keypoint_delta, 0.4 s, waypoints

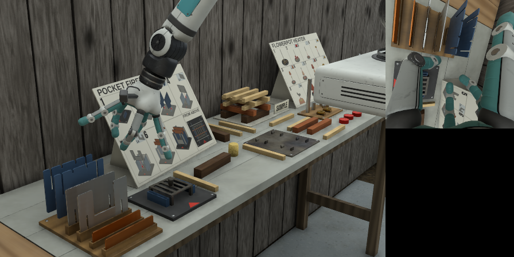R -171 410 1133, -45 89 -6, -18 -2 98, 53, tips 0 -41 147, 111 -36 131, 17 24 147, -19 25 147, -111 -36 130. Base. Camera 596, 0 32 95, 100 1 0

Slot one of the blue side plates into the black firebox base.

R466496501509499508503502450t500518500i502499499m493489499r508488499l498499499 B500500500
